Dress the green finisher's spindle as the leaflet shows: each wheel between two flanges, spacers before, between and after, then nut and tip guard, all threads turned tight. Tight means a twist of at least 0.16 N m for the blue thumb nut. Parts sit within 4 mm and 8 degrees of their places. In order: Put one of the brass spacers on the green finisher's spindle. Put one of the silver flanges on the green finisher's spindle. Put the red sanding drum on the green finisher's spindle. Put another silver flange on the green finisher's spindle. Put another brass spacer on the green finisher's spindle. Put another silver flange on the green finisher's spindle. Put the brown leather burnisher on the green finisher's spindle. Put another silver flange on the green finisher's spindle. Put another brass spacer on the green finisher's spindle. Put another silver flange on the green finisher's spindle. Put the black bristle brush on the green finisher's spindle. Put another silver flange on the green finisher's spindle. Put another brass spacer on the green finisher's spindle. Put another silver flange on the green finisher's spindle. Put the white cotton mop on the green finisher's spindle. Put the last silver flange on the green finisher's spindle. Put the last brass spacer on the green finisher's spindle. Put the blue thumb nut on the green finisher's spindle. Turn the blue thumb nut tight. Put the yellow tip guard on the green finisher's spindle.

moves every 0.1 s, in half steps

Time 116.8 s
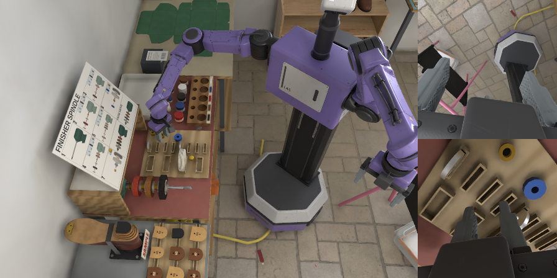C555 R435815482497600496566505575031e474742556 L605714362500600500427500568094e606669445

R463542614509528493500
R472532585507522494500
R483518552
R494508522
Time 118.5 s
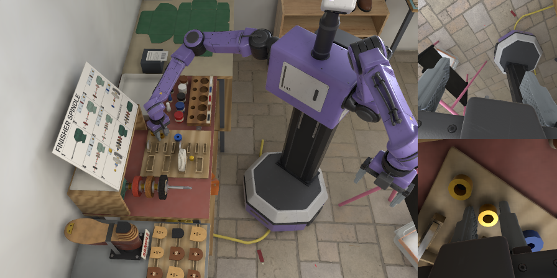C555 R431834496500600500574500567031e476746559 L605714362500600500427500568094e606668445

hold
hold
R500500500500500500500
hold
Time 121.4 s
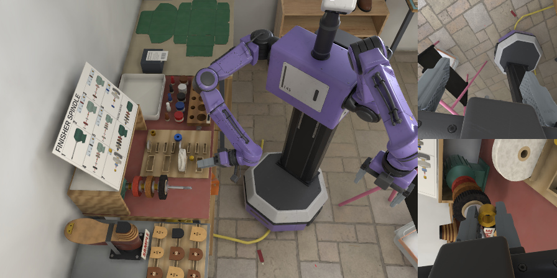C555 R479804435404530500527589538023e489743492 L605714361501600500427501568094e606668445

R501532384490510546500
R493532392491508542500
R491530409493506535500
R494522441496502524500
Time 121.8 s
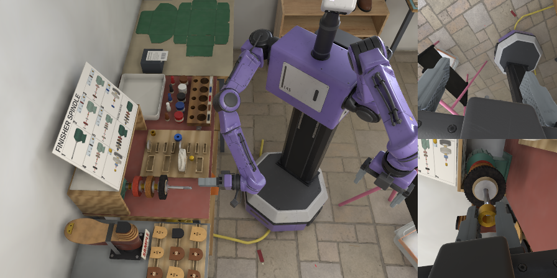C555 R478809418400505506507595532023e510756479 L605715361501600500427501568094e606668445

hold
R497506490
R498504499500498500500
hold
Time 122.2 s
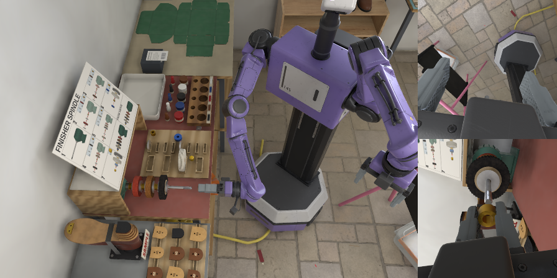C555 R478810414400500506501595531023e516761477 L605714362500600500427500568094e606668445

hold
hold
hold
hold
R499500502
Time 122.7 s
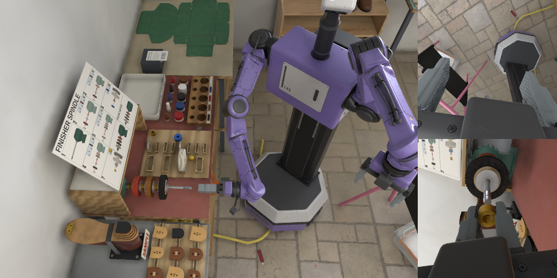C555 R478810414400500505502595531023e516762478 L605714361500600500427500568094e606668445

hold
hold
hold
R482500501501500504500
R465498501500498506500
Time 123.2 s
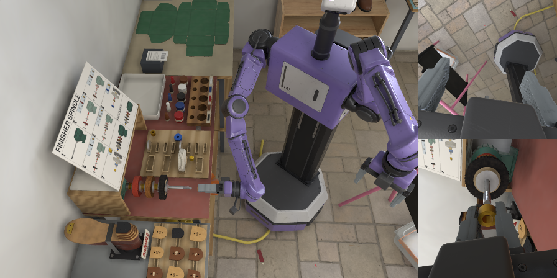C555 R478810414400500505502595531023e516762478 L605714361500600500427500568094e606668445

R455500502
R455500502
R455502502
R451500503
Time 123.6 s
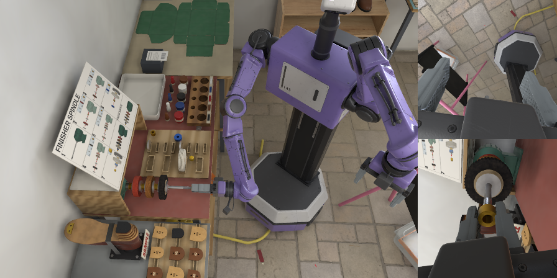C555 R470810415400497505499595531023e514763479 L605714361500600500427500568094e606668445

R449500504
R451500503
R463500502
hold
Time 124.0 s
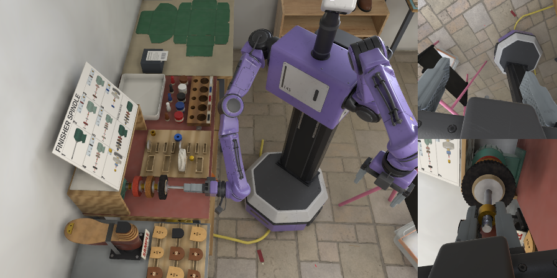C555 R463810415400497505499595531023e511764481 L605714361500600500427500568094e606668445

hold
hold
hold
R501500502500500500510
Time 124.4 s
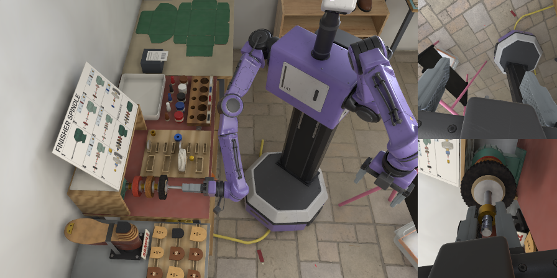C555 R462810415400497505499595531023e511764481 L605714361500600500427500568094e606668445

hold
hold
R500500500
R514500498
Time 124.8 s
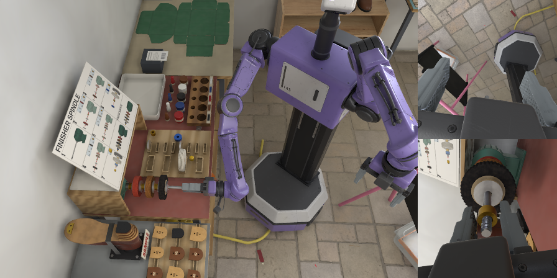C555 R462811415400497505499595531033e511764481 L605714361500600500427500568094e606668445

R541500497
R556498501505496496500
R555496510511492489500e467468507
R528492525519486478500
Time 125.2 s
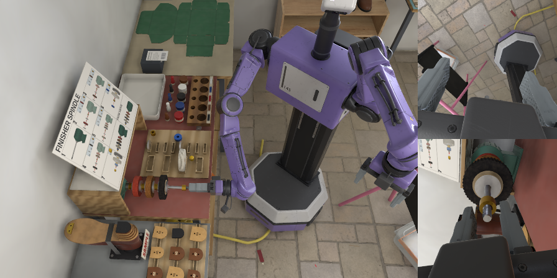C555 R470810416400500502501594534033e511761480 L605715361500600500427500568094e606668445

R493490543525482470500
R464484556528478467500
R447482565528478465500
R440480569528478465522
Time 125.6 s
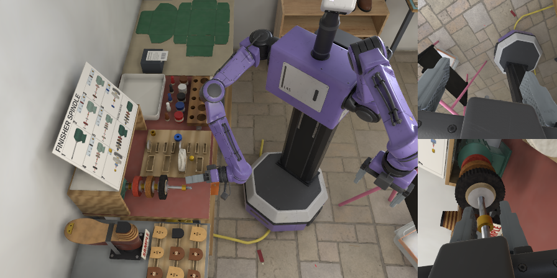C555 R465808424402518491512587548033e494752490 L605714361500600500427500568094e606669445

R436478570529478463500
R433478573529476463500
R433476573529476463500e424464644
R434478575530476465500e440472643
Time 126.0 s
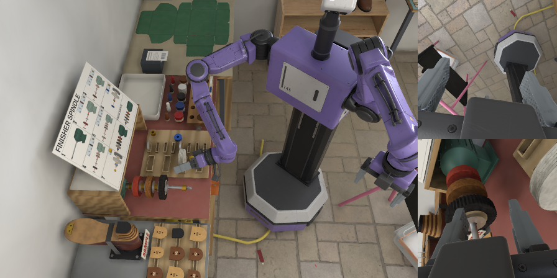C555 R455805435410540484522574563055e479745510 L605714361500600500427500568094e606669445

R434478575530476465500
R436478574530476465500
R436478574527476463500
R437476574527476463500
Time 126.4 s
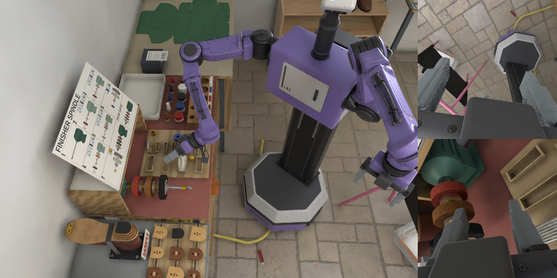C555 R446802445420557481525560576055e473740532 L605714362500600500427500568094e606668445

R438478575527476463500
R440480575528476465500
R440488575528476465500
R443496570528476465500
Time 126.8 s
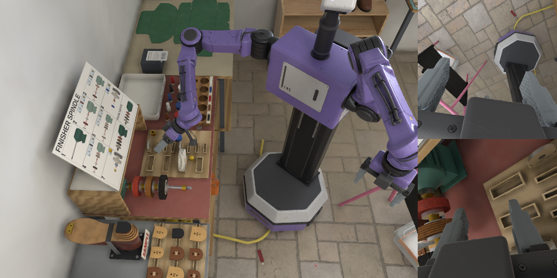C555 R436799457435574482524543587055e473736548 L605714362500600500427500568094e606668445

R445508569529476463500e509496547
R450522566529476463500
R454536565529476463500
R457550560529476463500
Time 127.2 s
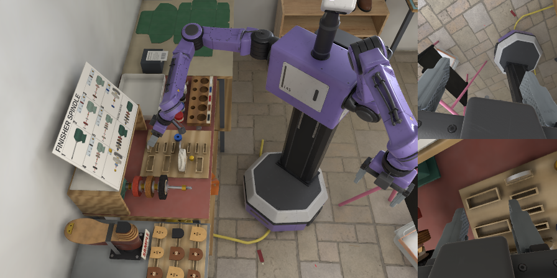C555 R427803469456589488518522596055e474735555 L605714362500600500427500568094e606668445

R460560557530476465500
R463568554528476465500
R468570548526478468500
R475558538520484476500
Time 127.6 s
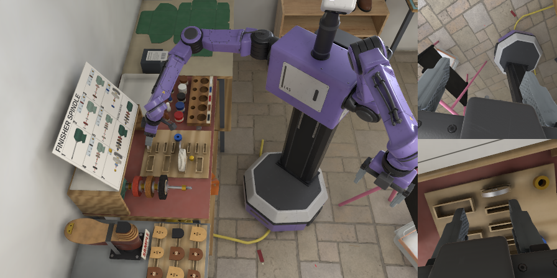C555 R422812477473596496510506599055e473736551 L605714362500600500427500568094e606668445

R486536523512490484500
hold
hold
R501500502
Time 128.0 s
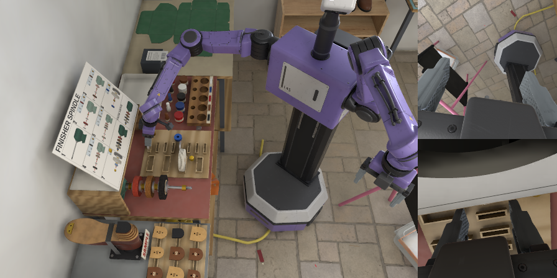C555 R420817480479598500505501600055e473738548 L605714362500600500427500568094e606668445

hold
hold
hold
hold
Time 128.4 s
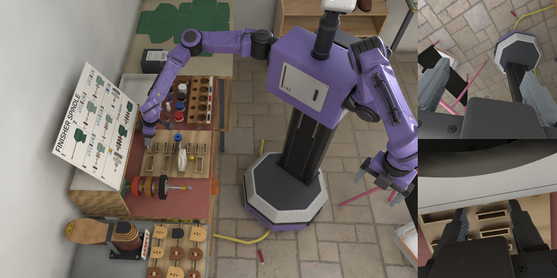C555 R420817480479598500505501600055e473738548 L605714362501600500427500568094e606668445

hold
hold
hold
R500516500
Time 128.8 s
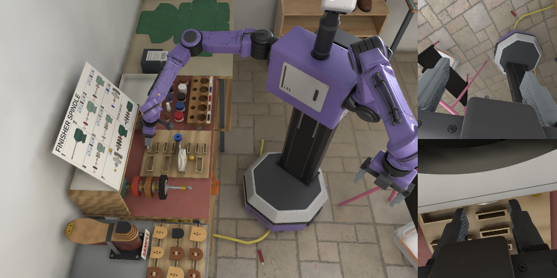C555 R420817480479598500505501600055e473738548 L605714362500600500427500568094e606668445

R500532500
R500552500502500501500
R500562500
R499562498
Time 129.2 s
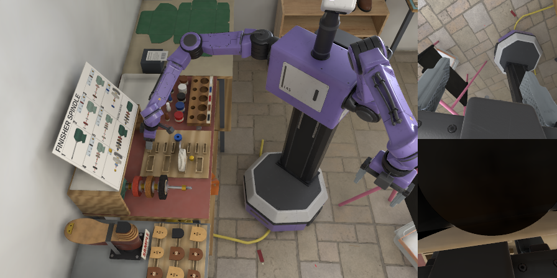C555 R420824480479598502506500600055e473740546 L605714362500600500427500568094e606668445

R500556500
R500538500
hold
hold
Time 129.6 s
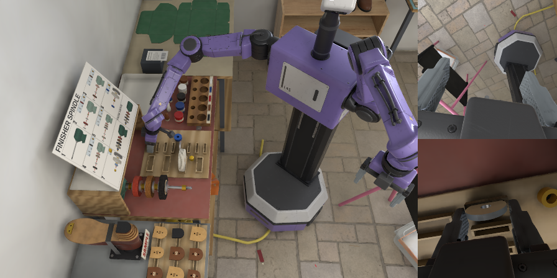C555 R420830480479598502506500600055e473743544 L605714362500600500427500568094e606668445

R500500500500498500481
hold
hold
R500500500
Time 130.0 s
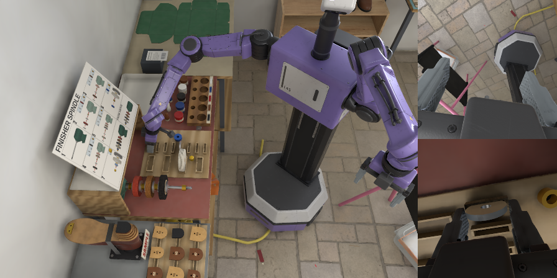C555 R420830480479598501505500600055e473743544 L605714362500600500427500568094e606668445

hold
hold
hold
hold
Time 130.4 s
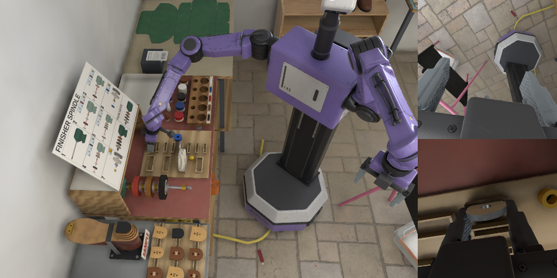C555 R420830480479598501505500600047e473743544 L605714362500600500427500568094e606668445

hold
hold
hold
hold
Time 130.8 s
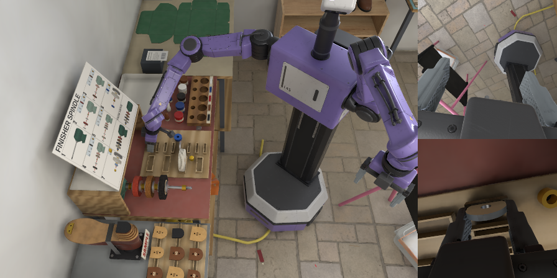C555 R420830480479598501505500600047e473743544 L605714362500600500427500568094e606668445

hold
hold
R504478499
R506450500
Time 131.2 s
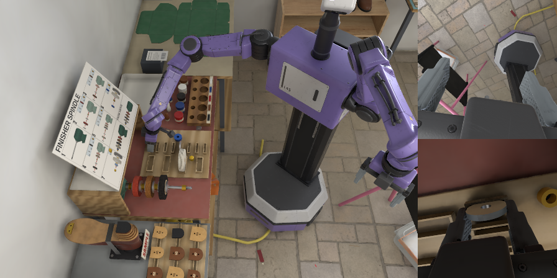C555 R420829480479598501505500600047e473742544 L605714361501600500427500568094e606668445

R512414497496500501500
R523390492494502500500e504464545
R540380479492502500500
R556384464489500499500
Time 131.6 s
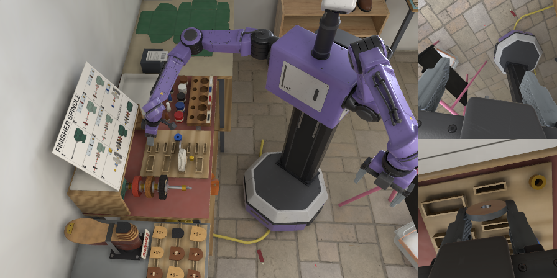C555 R424813478478598498505503600047e473737550 L605714362500600500427500568094e606668445

R577408441489500499500
R592434427489500499500
R604462413492500500500
R609478407492500500500
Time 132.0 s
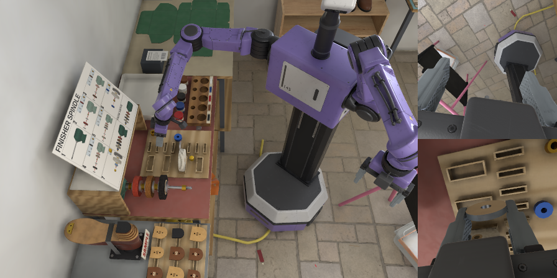C555 R436803468478597493505508600047e473733550 L605714362501600500427501568094e605668445

R612488404490500501500
R612492404489500499500e496504447
R613494406489500499500e497508437
R613494406489500499500
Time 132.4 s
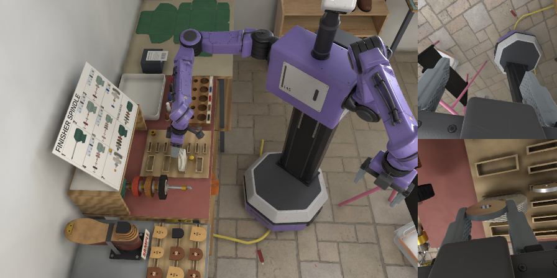C555 R455801451478597488506514599047e472733542 L605714362501600500427500568094e606668445

R613494406490500501500
R612496404490498501500
R607502400490498501500
R600510395490500501500
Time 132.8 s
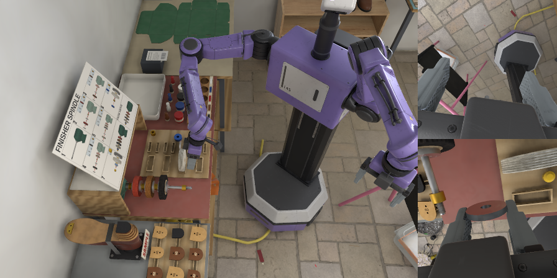C555 R472801436478596483505519598047e473733529 L605714362500600500427500568094e606668445

R579530389490500501500e524528400
R558548386489500499500
R532560398489500499500
R510558416490500501500
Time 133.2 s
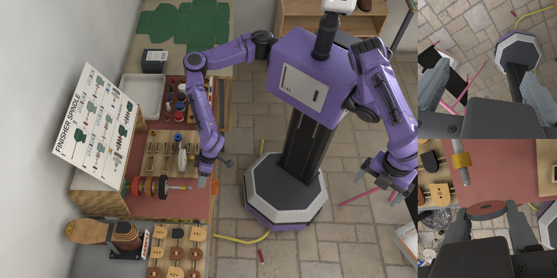C555 R481807421478595479506523597047e477738513 L605714361500600500427501568094e606669445

R499542446
R496524472
hold
hold
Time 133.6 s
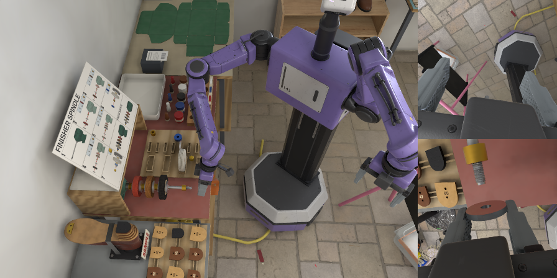C555 R481812414477594476505526596047e479742508 L605714361500600500427500568094e606669445

hold
hold
R480500502500500506500
R459500503501498510500
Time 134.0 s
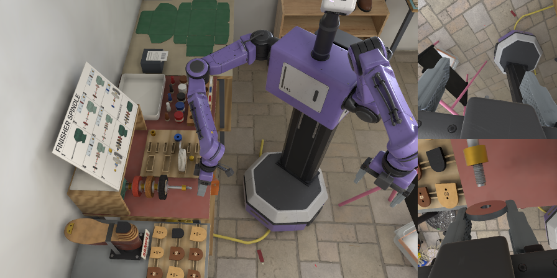C555 R480812414476594476505526596047e479742508 L605714361500600500427500568094e606669445

R449500504501498510500
R451500503500500508500
R453500503
R451500501
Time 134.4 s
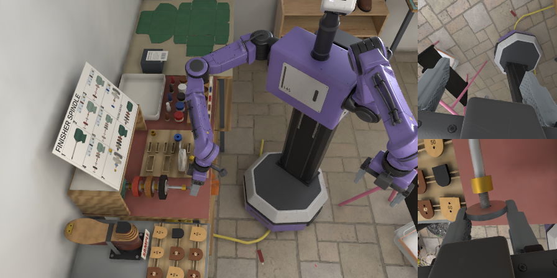C555 R473812414472593476503526597047e479741508 L605714362500600500427500568094e606669445

R447500502
R449500502
R463500502
hold
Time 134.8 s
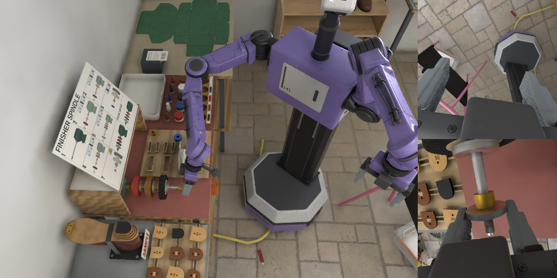C555 R465812414472593476504526597047e479741509 L605714362500600500427500568094e606669445

hold
hold
hold
R500502500500500500510
hold
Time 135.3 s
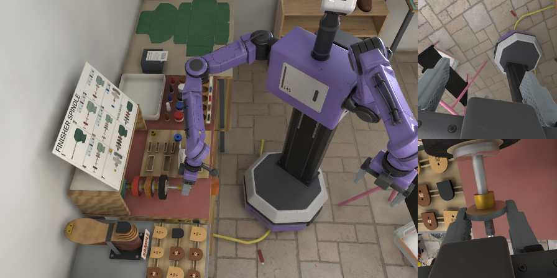C555 R464812414472593476504526597047e479741509 L605714361500600500427500568094e606669445

hold
R500500500
R507486502
R519464509
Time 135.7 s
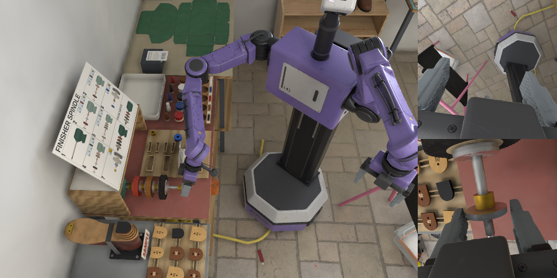C555 R464812415472593476504526597057e479741509 L605714361500600500427500568094e606669445

R523450516499508498500
R520452526500524494500e492480517
R509464533501538489500
R500474537500548485500
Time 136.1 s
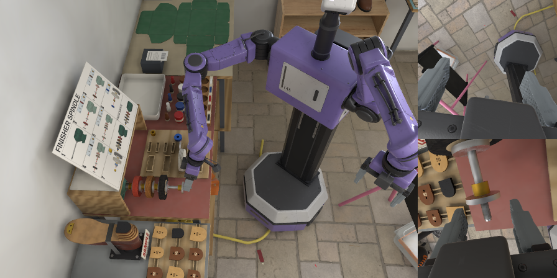C555 R467805418472594478513526596057e477738512 L605714362500600500427500568094e606668445

R495480541500550485500
R490482544500552485500
R490482546500552485475
R489484549500552485500
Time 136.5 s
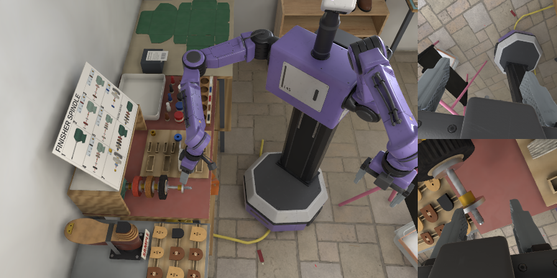C555 R466802424475596486541524588055e476737515 L605715361501600500427500568094e606668445

R489486549498552486500
R487488549498552486500
R485490550500552485500
R487492549500552485500
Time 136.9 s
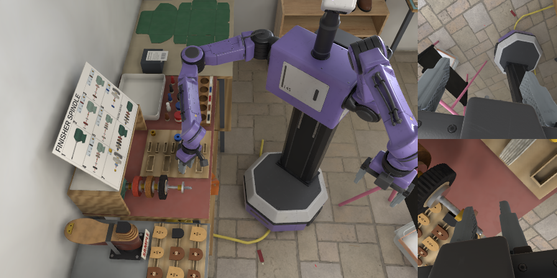C555 R464800432479597491566521572032e474736520 L605714361500600500427500568094e606668445

R487494549500550485500
R486496547500550485500
R487498549500550485500e493508535
R488502547500552485500e495510533
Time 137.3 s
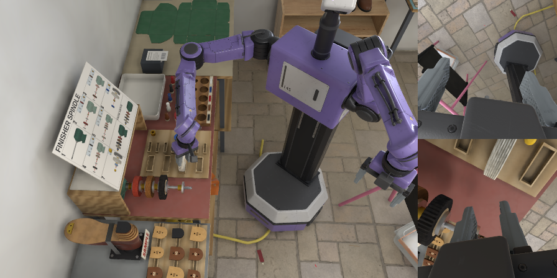C555 R462799440485599496585515551032e473736525 L605714362500600500427500568094e606668445

R489504549500552485500e495516533
R488506547500552485500
R486508547501552487500
R486510547501552487500
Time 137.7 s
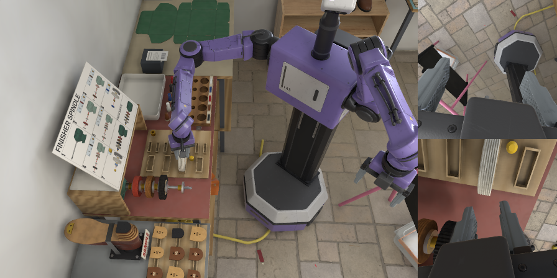C555 R461800446491600499595509529032e473738531 L605714361500600500427500568094e606668445

R488512545501550487500
R489512543499546488500
R493510533499536490500
hold
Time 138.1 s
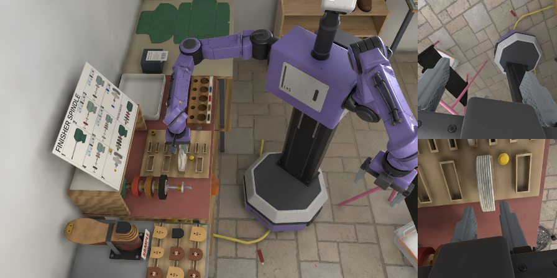C555 R459802453498600500600502502032e472740537 L605714361500600500427500568094e606668445

hold
R499500502499504498500
R500500500
hold
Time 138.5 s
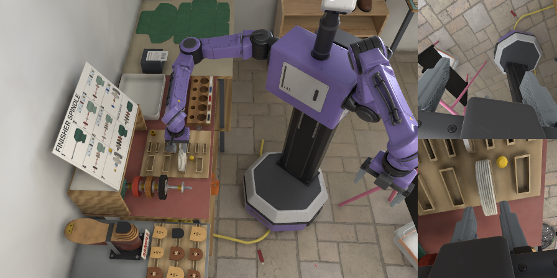C555 R458802455500600500600500495032e472740538 L605714361500600500427500568094e606668445

R500502500
R500516500
R500532500
R502550501
